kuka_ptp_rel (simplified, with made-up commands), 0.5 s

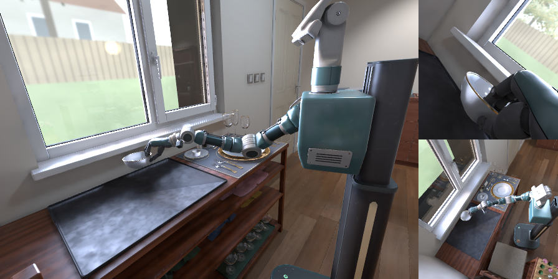R joints 49 11 -35 72 30 -37 4, 768 34 881, 51 26 -82, 73 38 57, 0, tips 17 39 124, 24 53 125, 4 52 124, -13 54 121, -27 66 109. Torso joints 603. Base. Camera 104 696 1245, 43 -85 -31, -90 -43 -7

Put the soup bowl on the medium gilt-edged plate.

PTP_REL {A1 -3.38, A2 0.63, A3 2.41, A4 5.53, A5 -6.33, A6 -2.90, A7 4.53}
GRIP(0.1)
